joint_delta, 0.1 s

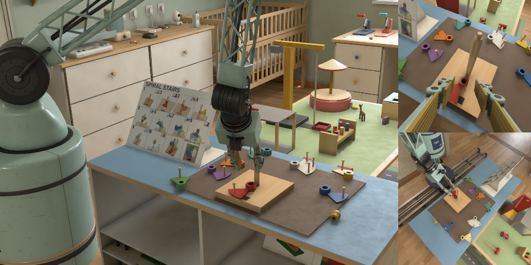R joints 38 54 135 -48 -38 -12, 613 -264 151, 51 19 -84, 34 -94 0, 52. Torso joints 245. Camera -590 -1068 839, 71 60 -37, 63 -78 -4

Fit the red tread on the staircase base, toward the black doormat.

R468528514633458466500
